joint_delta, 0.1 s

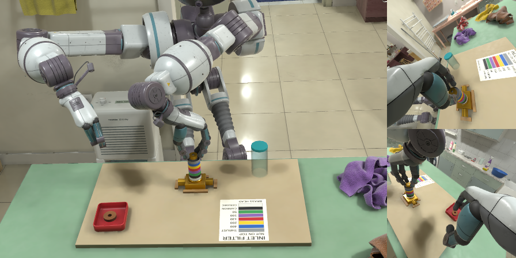R joints 0 105 48 98 109 -60 12, 735 -469 201, -3 22 -97, 98 18 1, 30, tips 24 24 133, 25 93 135, 8 54 93. L joints 151 -20 -123 41 117 -115 147, 806 -192 148, 0 1 -100, 15 -99 -1, 22, tips 21 -34 153, 34 -77 154, 9 -75 154. Torso joints 273. Camera 2145 -397 1103, -83 13 -54, 20 98 -8

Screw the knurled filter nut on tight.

R500500500500500500499501t500500500i500500500m500500499 L502502502510494507491499t500500500i500503500m500499500
